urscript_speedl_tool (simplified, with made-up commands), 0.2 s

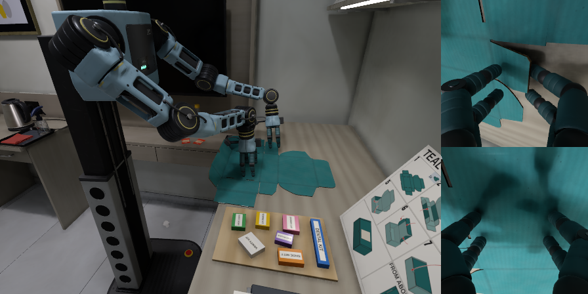R 107 520 820, 12 99 -3, 23 0 97, 82, tips 19 -49 131, 19 49 131, -19 48 131, -19 -48 131. L 241 508 991, 8 92 -37, 24 35 91, 30, tips 19 23 131, 19 -23 131, -19 -23 131, -19 23 131. Base. Camera 1389, -1 46 89, 100 2 0

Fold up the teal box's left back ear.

right: speedl(in_tool([0.000, 0.000, 0.000, 0.00, 0.00, 0.00]), a=5)
right: rq_move(102)
right: set_thumb([0.000, 0.000, 0.000])
right: set_index([0.000, 0.000, 0.000])
right: set_middle([0.000, 0.000, 0.000])
right: set_ring([0.000, 0.000, 0.000])
left: speedl(in_tool([-0.005, -0.086, -0.031, -0.05, 0.00, 0.01]), a=5)
left: rq_move(187)
left: set_thumb([0.000, 0.000, 0.000])
left: set_index([0.000, 0.000, 0.000])
left: set_middle([0.000, 0.000, 0.000])
left: set_ring([0.000, 0.000, 0.000])
set_base([0.000, 0.000, 0.00])
